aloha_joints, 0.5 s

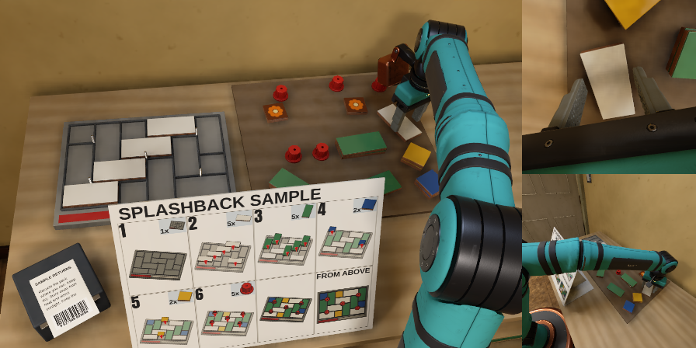R joints 30 19 88 0 73 -44, 734 -395 38, 0 0 -100, -23 97 0, 57. Base. Camera 111 231 884, 54 -24 -81, -32 -95 6
[0.531, 0.338, 1.534, 0.003, 1.268, -0.769, 0.52, 0.000, 0.000, 0.000]

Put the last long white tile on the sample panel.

[0.532, 0.342, 1.551, 0.003, 1.245, -0.769, 0.52, 0.000, 0.000, 0.000]
